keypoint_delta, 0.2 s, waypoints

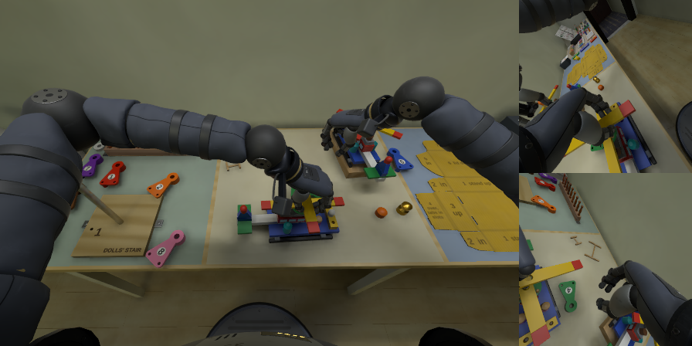R 200 403 404, 0 100 0, -61 0 79, 18, tips 15 31 124, 24 63 125, 6 63 125, -10 40 66, -21 39 59. L 117 443 247, 2 100 0, -100 2 -7, 20, tips 16 -30 124, 24 -65 125, 6 -65 125, -10 -43 56, -22 -41 51. Base. Head 0 52. Camera 627, 0 78 62, 100 0 0

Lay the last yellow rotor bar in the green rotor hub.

R500501500502499496497499503t500500500i500500500m500501499r500500500l501500500 L502508495515500499485501497t501483495i499508498m499509496r499500499l500500500 B500500500 E500499
